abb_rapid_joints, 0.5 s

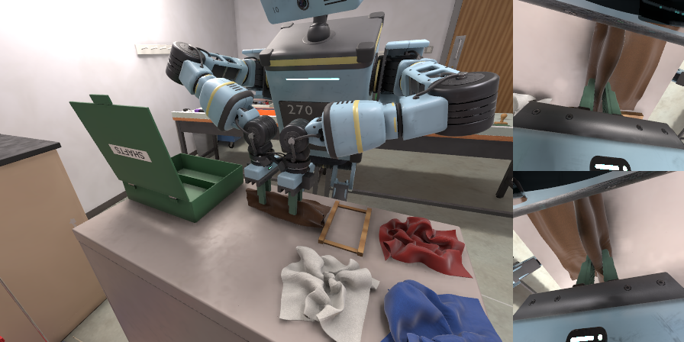R joints 129 15 -124 107 97 -57 4, 418 -51 38, -3 1 -100, 99 -12 -3, 15. L joints 112 21 -104 106 82 -76 -11, 430 49 38, 0 0 -100, -99 13 0, 15. Torso joints 418. Base. Camera 946 226 420, -78 -44 -44, -47 88 -5
T_ROB_R: MoveAbsJ [128.9,14.5,-123.9,107.5,96.6,-57.0,3.5], vmax, fine, tool0;
T_ROB_R: g_MoveTo 14.6;
T_ROB_L: MoveAbsJ [111.8,21.0,-103.9,105.9,82.4,-76.4,-11.0], vmax, fine, tool0;
T_ROB_L: g_MoveTo 14.5;
Set_torso [417.7];
Set_base [0.0,0.0,0.0];

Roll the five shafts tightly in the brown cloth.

T_ROB_R: MoveAbsJ [130.2,15.3,-122.6,108.4,98.0,-58.3,3.2], vmax, fine, tool0;
T_ROB_R: g_MoveTo 8.7;
T_ROB_L: MoveAbsJ [113.0,21.3,-102.8,107.1,83.6,-77.7,-10.9], vmax, fine, tool0;
T_ROB_L: g_MoveTo 8.4;
